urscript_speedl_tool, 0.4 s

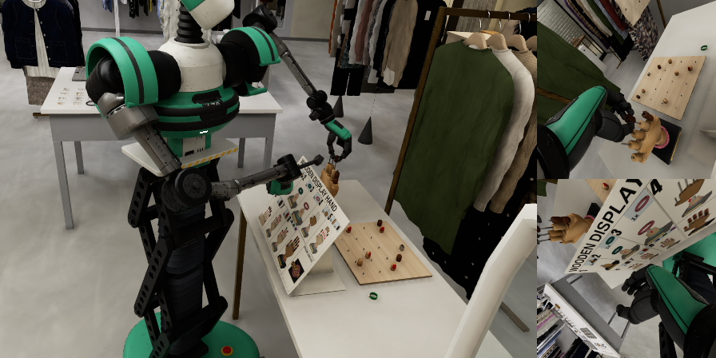R 96 677 1274, -32 12 94, 29 96 -2, 28, tips 15 25 124, 21 69 125, 4 68 125, -12 69 122, -28 71 109. L 321 675 1443, 3 100 -3, -94 4 35, 9, tips 14 -34 124, 24 -58 125, 6 -58 125, -10 -43 56, -22 -42 51. Base. Camera 937, 5 48 88, 100 -10 0

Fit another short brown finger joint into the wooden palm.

speedl(in_tool([0.000, 0.000, 0.000, 0.00, 0.00, 0.00]), a=5) # right
rq_move(180) # right
set_thumb([0.000, 0.000, 0.000]) # right
set_index([0.000, 0.000, 0.000]) # right
set_middle([0.000, 0.000, 0.000]) # right
set_ring([0.000, 0.000, 0.000]) # right
set_little([0.000, 0.000, 0.000]) # right
speedl(in_tool([-0.001, -0.001, 0.018, 0.00, 0.00, 0.00]), a=5) # left
rq_move(255) # left
set_thumb([0.000, 0.000, 0.000]) # left
set_index([0.000, 0.000, 0.000]) # left
set_middle([0.000, 0.000, 0.000]) # left
set_ring([0.000, 0.000, 0.000]) # left
set_little([0.000, 0.000, 0.000]) # left
set_base([0.000, 0.000, 0.000])
